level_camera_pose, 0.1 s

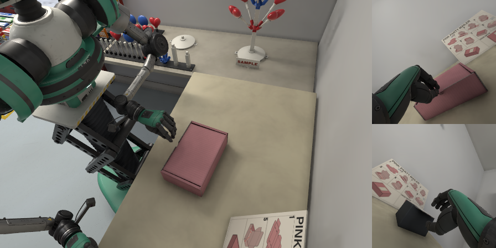R -294 688 53, 73 41 -55, 33 -91 -24, 42, tips 14 19 125, 21 75 125, 4 75 125, -12 75 122, -27 78 109. L -136 672 453, 56 77 -32, -69 64 33, 0, tips 14 -42 123, 22 -51 126, 4 -51 125, -13 -50 121, -28 -53 109. Base. Camera 773, -9 79 61, 99 11 0
R426672263573541445533409476042t500500500i500500500m500500500r500500500l500500500 L466668363556577468431564533000t500500500i500500500m500500500r500500500l500500500 B500500500

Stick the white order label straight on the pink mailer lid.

R429672261573541445533409475042t500499500r500501500 Lt501496499i499502499
